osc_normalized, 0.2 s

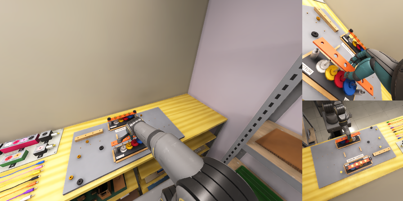R 420 70 117, 1 0 -100, 100 2 1, 22, tips 12 20 105, 20 54 106, 5 55 105. Base. Camera 19 122 625, 76 -35 -55, -42 -91 0

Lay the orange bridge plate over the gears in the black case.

[-0.037, -0.002, -0.042, 0.000, 0.000, 0.000, 0.83, 0.000, 0.000, 0.000, 0.000, 0.000, 0.000, 0.000, 0.000, 0.000, 0.000, 0.000, 0.000]
